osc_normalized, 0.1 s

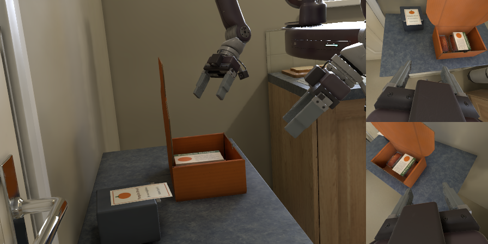R 359 -235 171, 62 34 -71, 47 -88 0, 78. L 365 234 174, 63 -34 -70, -47 -88 0, 78. Base. Camera 822 992 398, -28 -93 -23, -95 31 -9

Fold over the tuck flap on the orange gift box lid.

[-0.004, 0.003, 0.002, 0.000, 0.000, 0.000, -0.66, -0.004, 0.003, 0.001, 0.000, 0.000, 0.000, -0.66, -0.035, 0.136, -0.078]
